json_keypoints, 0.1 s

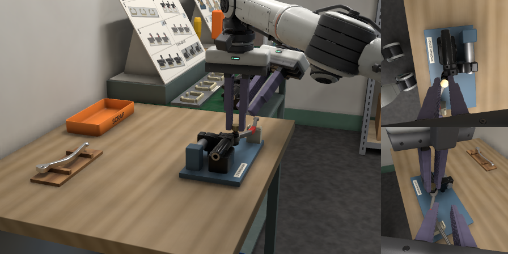R 463 -116 102, 54 52 -67, 70 -72 0, 26. L 490 -36 89, 0 0 -100, 98 -21 0, 17. Base. Camera 499 969 455, 8 -93 -35, -100 -9 0
{"right": {"points": [398.3, -178.1, 182.1, 446.4, -99.1, 102.2, 478.7, -132.3, 102.3]}, "left": {"points": [490.1, -35.7, 209.4, 507.8, -39.6, 89.4, 472.1, -32.0, 89.4]}, "base": [0.0, 0.0, 0.000]}

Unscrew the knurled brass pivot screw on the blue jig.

{"right": {"points": [398.3, -178.1, 182.1, 446.5, -99.2, 102.1, 478.8, -132.4, 102.2]}, "left": {"points": [490.0, -35.7, 209.4, 515.6, -34.2, 89.4, 464.2, -37.4, 89.4]}}
